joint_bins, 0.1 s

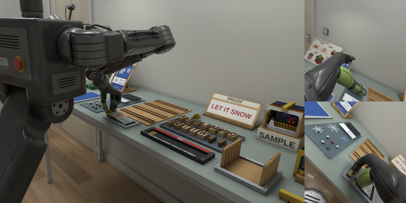R joints 96 14 -121 133 -137 88 -50, 337 -31 865, 0 0 -100, 100 -2 0, 19, tips 15 30 124, 23 64 125, 7 63 126, -10 40 66, -21 39 60. L joints 42 29 -8 135 34 -88 79, 495 152 1175, 51 -69 -51, -86 -43 -26, 96, tips 15 12 123, 21 -106 124, 4 -106 125, -13 -107 122, -28 -104 102. Torso joints 411. Base. Camera -461 -714 1229, 83 48 -30, 51 -86 4

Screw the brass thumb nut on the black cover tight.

128 128 128 128 128 128 128 25 128 130 128 128 126 128 128 126 128 128 128 128 128 128 128 128 128 128 128 128 128 128 255 128 128 128 128 128 128 128 128 128 128 128 128 128 128 128 128 128 128 128
